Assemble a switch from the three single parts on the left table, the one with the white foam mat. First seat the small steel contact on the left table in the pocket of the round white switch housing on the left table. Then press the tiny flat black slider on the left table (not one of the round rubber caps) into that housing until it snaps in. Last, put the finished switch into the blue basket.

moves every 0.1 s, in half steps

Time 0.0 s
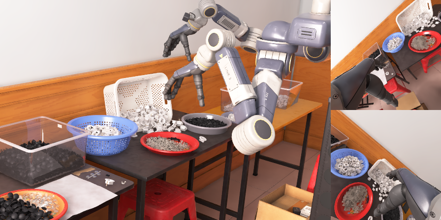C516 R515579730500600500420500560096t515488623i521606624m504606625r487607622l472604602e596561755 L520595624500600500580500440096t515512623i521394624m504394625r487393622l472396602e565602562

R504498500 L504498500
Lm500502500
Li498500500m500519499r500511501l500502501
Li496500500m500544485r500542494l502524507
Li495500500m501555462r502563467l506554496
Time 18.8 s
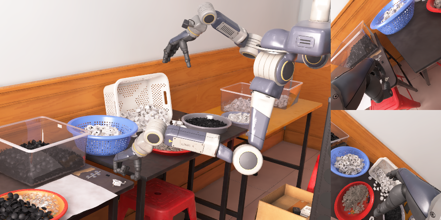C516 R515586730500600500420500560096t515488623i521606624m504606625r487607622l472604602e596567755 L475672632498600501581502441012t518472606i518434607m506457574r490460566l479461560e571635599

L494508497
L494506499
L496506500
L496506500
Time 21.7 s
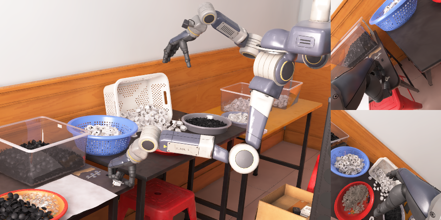C516 R515586730500600500420500560096t515488623i521606624m504606625r487607622l472604602e596567755 L471677631498600501581502441007t517469606i518438608m506457574r490460566l479461560e567634598

Li501505500
L502500500t501498500i501505500
Lt500498500i500505500
Lt500497500i500505500
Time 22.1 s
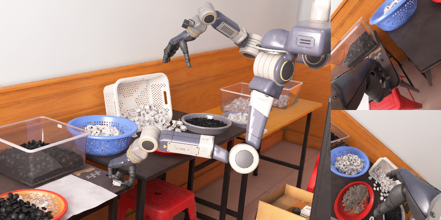C516 R515586730500600500420500560096t515488623i521606624m504606625r487607622l472604602e596567754 L471677631498600501581502441002t517467606i519443608m506457574r490460566l479461560e567634598

Lt500500499i500501499m500500499r500500499l500500499
Lt501498498i501502498m500500497r500500497l500500498
Ll500500497
Lt500496499i500504499m500500497r500500497
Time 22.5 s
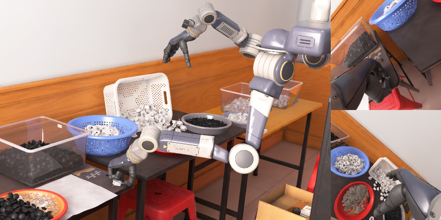C516 R515586730500600500420500560096t515488623i521606624m504606625r487607622l472604602e596567755 L471678631498600501581502441001t518466606i519443607m506457572r490460564l479461558e567634598

Li500504499m500500497r500500497l501500497
L502498500m500500497r500500497
L502494500m500500497r500500497l500499498
L502488500
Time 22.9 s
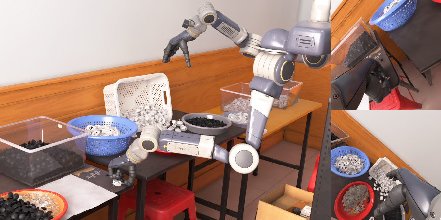C516 R515586730500600500420500560096t515488623i521606624m504606625r487607622l472604602e596567755 L472677632498600501581502441001t517466606i518443608m506457568r490460560l479461555e567634598

L502482500m500500497r500499498l500499498
L502482500
L502488500
Lm500499499r499499499l500499499
